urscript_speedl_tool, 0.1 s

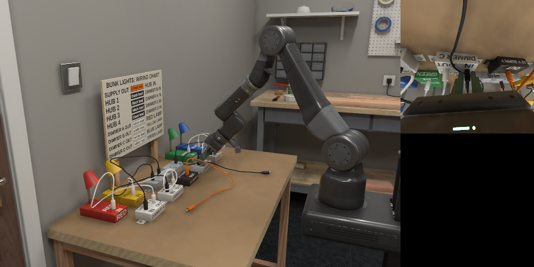R -2 514 1422, -65 76 8, -13 0 -99, 16. Base. Camera 567, 0 27 96, 100 1 0

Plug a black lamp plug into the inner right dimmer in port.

speedl(in_tool([0.000, 0.004, 0.004, 0.00, 0.00, 0.00]), a=5)
rq_move(191)
set_base([0.000, 0.000, 0.00])
